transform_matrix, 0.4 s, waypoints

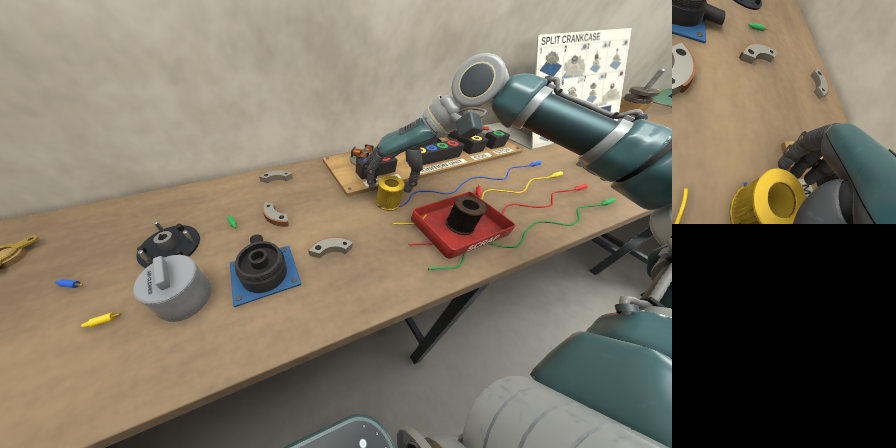R 481 -287 53, 0 1 -100, 57 82 0, 60, tips 15 10 124, 21 85 125, 4 85 125, -13 86 121, -27 86 109. Base. Head -20 45. Camera 129 -32 351, 66 -24 -71, -34 -94 0
matrix: -0.821 0.571 -0.004 0.481 0.571 0.821 0.006 -0.287 0.006 0.003 -1.000 0.053; gripper: 0.060; thumb: 0.015 0.010 0.124; index: 0.021 0.085 0.125; middle: 0.004 0.085 0.125; ring: -0.013 0.086 0.121; little: -0.027 0.086 0.109
base: 0.000 0.000 0.000
head: -0.350 0.784

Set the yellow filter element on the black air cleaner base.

matrix: -0.821 0.571 -0.002 0.481 0.571 0.821 0.006 -0.287 0.005 0.004 -1.000 0.044; gripper: 0.047; thumb: 0.015 0.017 0.124; index: 0.021 0.077 0.125; middle: 0.004 0.077 0.125; ring: -0.013 0.078 0.121; little: -0.027 0.079 0.109
